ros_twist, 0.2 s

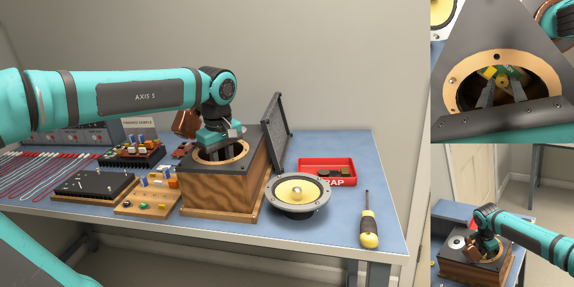R 395 -155 94, 5 6 -100, -80 60 0, 33. Camera -232 -413 476, 84 36 -42, 33 -93 -15

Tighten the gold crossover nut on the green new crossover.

twist: {linear: {x: 0.004, y: -0.003, z: 0.001}, angular: {x: 0.00, y: -0.02, z: 2.07}}
gripper: {position: 0.033}
